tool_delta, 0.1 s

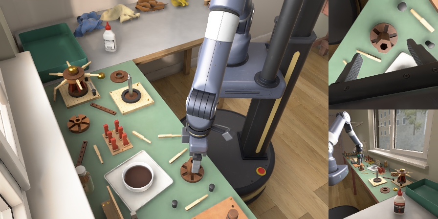R 99 735 519, 0 100 1, -5 1 -100, 91. Base. Camera 833, 0 72 70, 100 -1 0

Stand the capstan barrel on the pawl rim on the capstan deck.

R500500502500500500500 B500500500
